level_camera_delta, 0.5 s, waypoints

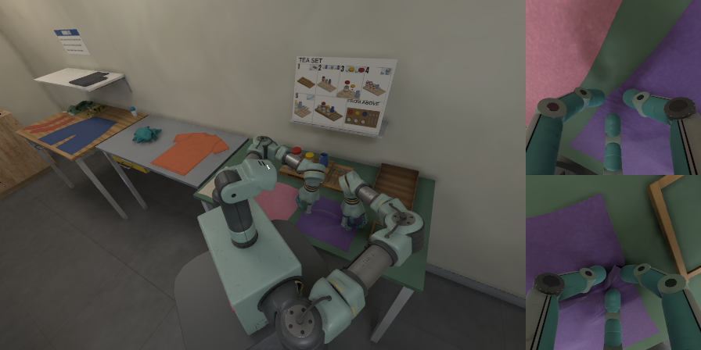R 283 876 615, 13 99 -8, 0 -8 -100, 21, tips 0 -18 146, 15 9 147, -18 10 146. L 93 866 719, -14 99 8, 86 8 51, 24, tips 0 21 147, 17 -9 147, -17 -11 147. Base. Camera 892, -8 66 75, 99 13 0

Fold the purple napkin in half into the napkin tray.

R506501504500500500519t500486501i505504500m492506501 L497500503500500500516t500508500i508494500m492496500 B500500500
